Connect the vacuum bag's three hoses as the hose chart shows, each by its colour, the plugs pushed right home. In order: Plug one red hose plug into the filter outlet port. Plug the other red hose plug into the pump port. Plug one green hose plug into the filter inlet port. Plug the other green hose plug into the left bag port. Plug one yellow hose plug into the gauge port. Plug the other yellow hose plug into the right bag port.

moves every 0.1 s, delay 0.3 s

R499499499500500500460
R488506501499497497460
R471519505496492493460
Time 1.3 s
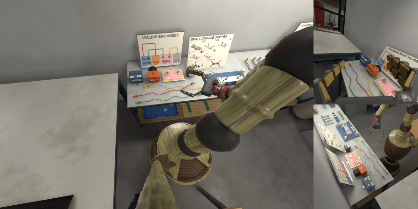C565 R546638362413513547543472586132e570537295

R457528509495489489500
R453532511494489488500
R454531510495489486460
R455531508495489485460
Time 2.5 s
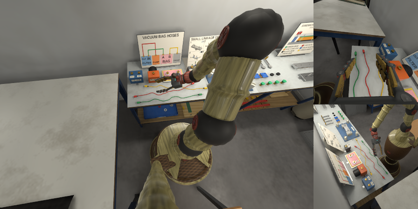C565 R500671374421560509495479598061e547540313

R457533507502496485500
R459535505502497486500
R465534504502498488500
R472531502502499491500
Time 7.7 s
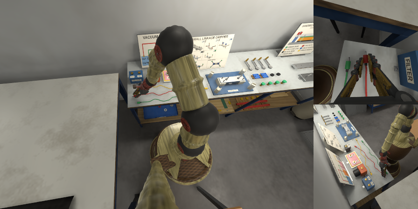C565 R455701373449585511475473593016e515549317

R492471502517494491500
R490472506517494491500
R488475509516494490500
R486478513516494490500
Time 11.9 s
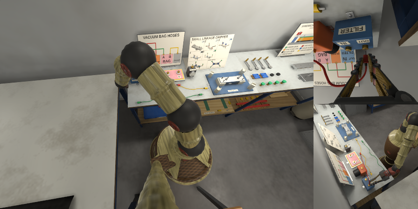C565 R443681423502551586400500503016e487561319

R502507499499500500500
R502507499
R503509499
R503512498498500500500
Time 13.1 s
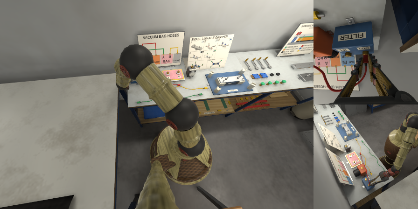C565 R443687424502552585400501502016e485565323

R501496500501500501500
hold
hold
hold
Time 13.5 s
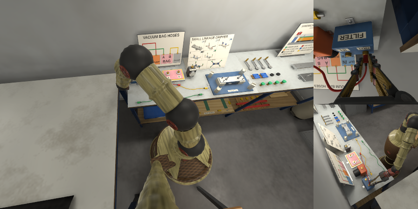C565 R443687423502551586400500503016e486564321

R501496500501500500513
hold
hold
hold
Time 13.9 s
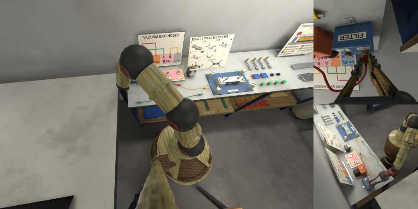C565 R443687423502551586400500503016e486564321

hold
hold
R501497496
R505489485497498501500
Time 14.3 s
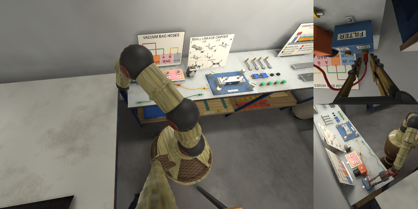C565 R443686424502551586400500503029e486564321

R509480473494495501500
R515478473490491501500
R519484480487488500500
R523490489485487500500
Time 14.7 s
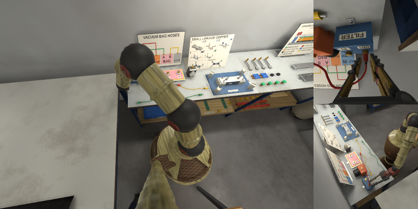C565 R445683418499554584400500499029e490559316

R525494493484486500500
R527496496484485500500
R530498497485485500500
R533500499485485500500
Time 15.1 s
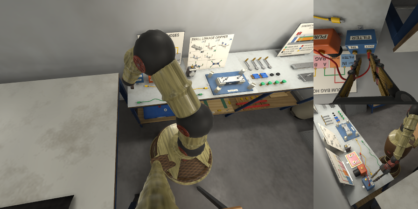C565 R452678413485568572402498482029e503547313

R534501501486484500500
R536503503487483499500
R539504503488483497500
R541504503489484495500
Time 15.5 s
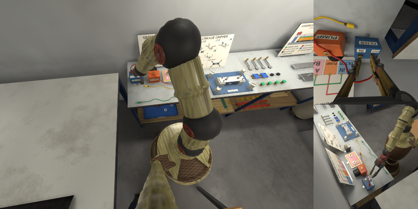C565 R463678413472581552408492463029e517544314

R544505503490484493500
R548507502491484490500
R551506501493485488500
R551506501495487485500
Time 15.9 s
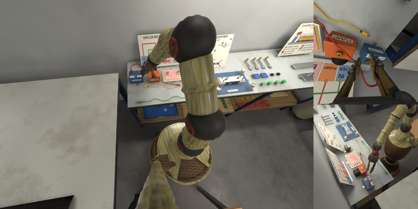C565 R478680414467589531418490444029e525545319

R549506501496488483500
R546506501495489482500
R544505502495490482500
R542506502494490482500
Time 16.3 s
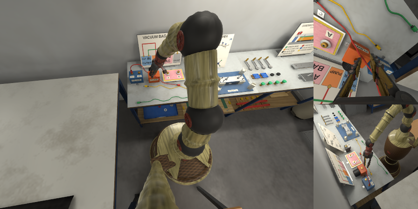C565 R498683414479596518430498429029e529546324

R539506502494490482500
R536505502492489483500
R534505501491488484500
R532505502490488486500
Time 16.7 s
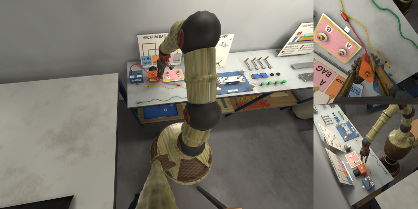C565 R515686415500600508442507419029e529548329

R530505502490488487500
R528506501490488487500
R527507500489487488500
R525509499488486489500
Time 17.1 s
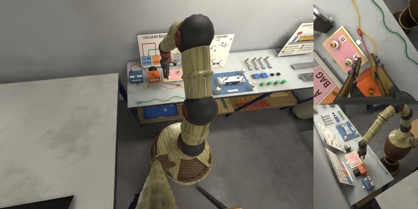C565 R528688415519598496457504410029e529553336

R523511500488486489500
R521513499488486489500
R520515498489487490500
R518518496490488491500
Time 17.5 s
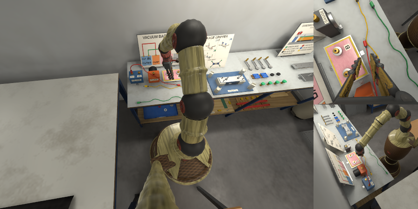C565 R538692415535593485474494404029e528561344

R515518494492490493500
R509512496495494495500
hold
hold
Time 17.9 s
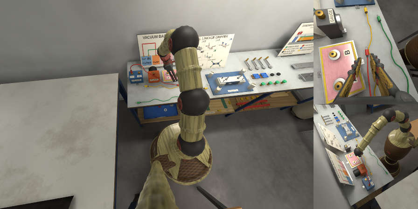C565 R545699413548585478489481402029e526569351

hold
hold
hold
R500500499
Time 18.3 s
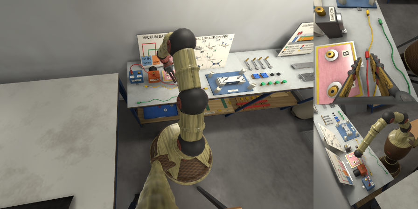C565 R546700413550583478490480402029e525570352

hold
hold
hold
R508510494500500501494
R515520490
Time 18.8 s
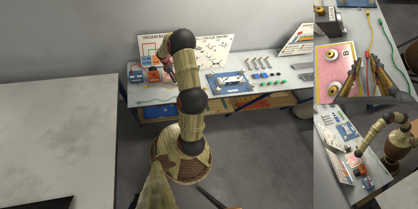C565 R546701413550583478490480402029e525571352

R517524489
R513518493
R509512495
R506507496
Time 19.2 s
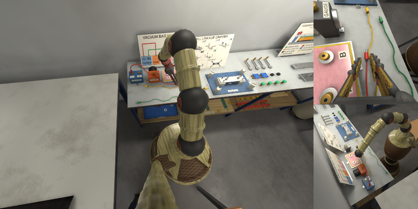C565 R550707411550584478490480403027e527573353

R503503497
hold
hold
R501500498500500500477
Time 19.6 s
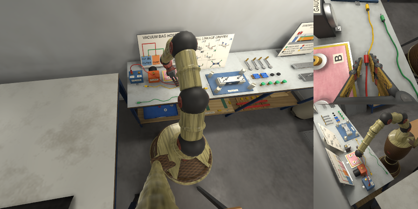C565 R553711410550584478491480402023e528574354

hold
hold
hold
hold
hold
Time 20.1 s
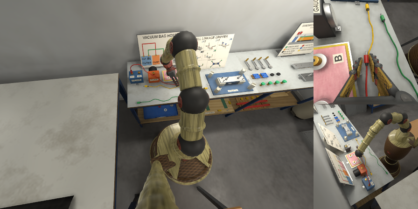C565 R553711410550584478490480403022e528574354

hold
hold
hold
hold
